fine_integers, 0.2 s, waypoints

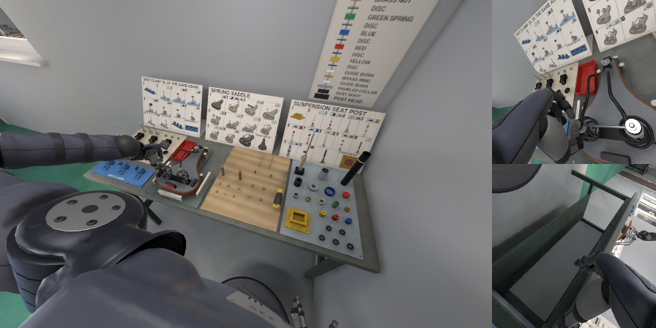R 229 -163 703, 95 -2 -30, -5 98 -22, 96, tips 15 -12 123, 21 106 124, 4 106 125, -13 107 122, -28 104 102. L 320 592 922, 0 -1 -100, -73 -69 0, 4, tips 17 -33 107, 18 -61 108, 6 -44 74, -10 -40 66, -22 -40 59. Head 32 49. Camera 116 41 1449, 56 35 -75, 52 -85 0
22886,-16349,70257,-1948,18659,-1727,9600,1499,-1207,12306,2110,10567,12423,397,10634,12532,-1253,10672,12161,-2814,10439,10221,32013,59178,92181,28792,-12440,36,434,1711,-3297,10654,1812,-6086,10800,632,-4377,7373,-990,-4019,6603,-2194,-3999,5893,5509,8494

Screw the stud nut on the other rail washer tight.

22931,-16355,70219,-2027,18612,-1698,9600,1492,-1200,12307,2112,10562,12425,393,10631,12533,-1256,10666,12164,-2815,10434,10224,31936,59165,92266,31044,-4848,-55,447,1710,-3306,10653,1762,-6021,10789,610,-4427,7327,-992,-4018,6610,-2093,-3896,5963,5559,8517
